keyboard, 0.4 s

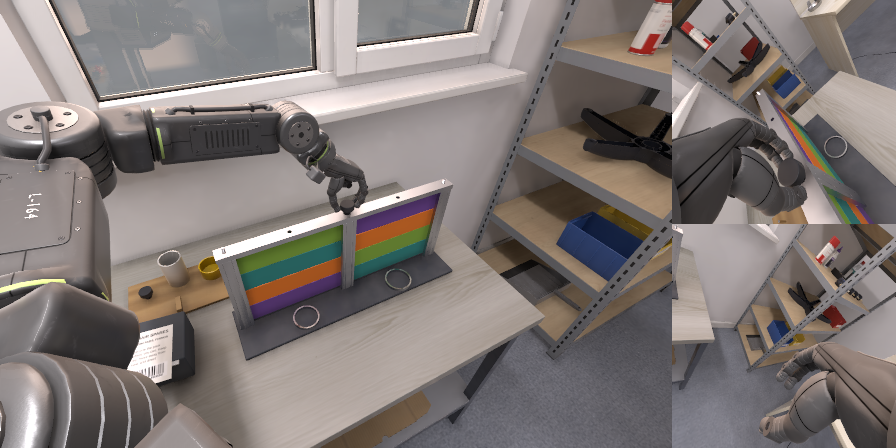R 529 274 98, 0 100 -1, 48 1 88, 40, tips 13 12 105, 20 66 105, 5 65 105, -8 34 55, -18 33 50. L 20 404 517, -2 100 0, -90 -2 -43, 29, tips 15 -19 104, 20 -61 105, 5 -61 105, -8 -34 48, -19 -34 43. Base. Head 34 41. Camera 666, 0 66 75, 100 0 0

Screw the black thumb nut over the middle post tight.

L> d1 q43 z2 thumb -2 2 0 middle 0 -1 0 ring 0 2 5 little 0 2 3
